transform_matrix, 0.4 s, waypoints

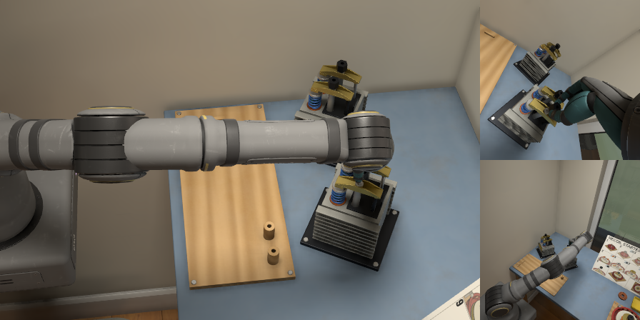R 628 -25 181, 0 0 -100, 50 87 0, 5, tips 13 28 104, 14 52 105, 5 38 52. Base. Camera 355 -720 1071, 8 64 -77, 99 -12 0
matrix: -0.868 0.497 0.004 0.628 0.497 0.868 0.003 -0.025 -0.002 0.005 -1.000 0.181; gripper: 0.005; thumb: 0.013 0.028 0.104; index: 0.014 0.052 0.105; middle: 0.005 0.038 0.052
base: 0.000 0.000 0.000

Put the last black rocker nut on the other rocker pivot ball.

matrix: -0.873 0.487 0.004 0.629 0.487 0.873 0.002 -0.025 -0.002 0.004 -1.000 0.177; gripper: 0.000; thumb: 0.014 0.037 0.102; index: 0.015 0.042 0.102
base: 0.000 0.000 0.001
